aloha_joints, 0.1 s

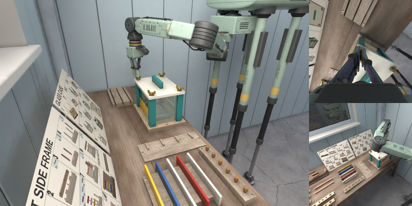R joints -47 108 81 109 -110 -92 -2, 673 -80 938, 0 0 -100, -88 -48 0, 3. Torso joints 620. Base. Camera 921 869 1252, -31 -84 -45, -94 35 -1
[-0.825, 1.887, 1.412, 1.894, -1.925, -1.613, -0.034, 0.02, 0.620, 0.000, 0.000, 0.000]

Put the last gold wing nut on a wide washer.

[-0.817, 1.831, 1.375, 1.904, -1.886, -1.665, 0.423, 0.00, 0.621, 0.000, 0.000, 0.000]
